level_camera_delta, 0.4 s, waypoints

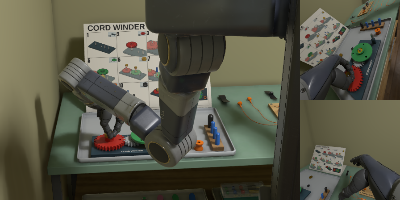R 364 409 1307, -65 71 26, -1 -35 94, 96, tips 15 -12 123, 21 106 124, 4 106 125, -13 107 122, -28 104 102. L -112 643 1249, 1 100 -1, -54 -1 -84, 3, tips 17 -38 121, 22 -46 119, 8 -66 125, -10 -43 56, -22 -42 51. Base. Camera 1499, 0 40 92, 100 1 0

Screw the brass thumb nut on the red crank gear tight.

R499500501500500500500 L491498507501499501499t499502500i501498500m501499500r500501499l501501500 B500500500
